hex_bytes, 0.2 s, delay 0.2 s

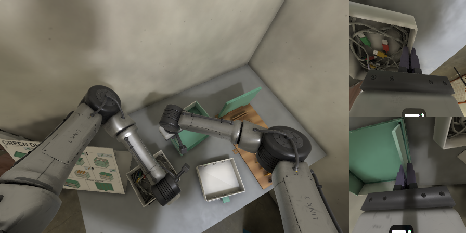R -10 677 219, 0 100 -1, -82 -1 -57, 3. L -28 718 -1, 1 100 0, 57 0 -82, 3. Base. Head 17 66. Camera 815, 0 91 41, 100 0 0

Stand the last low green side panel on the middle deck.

802801840800800800FF7800800800800800800FEF800800800800800
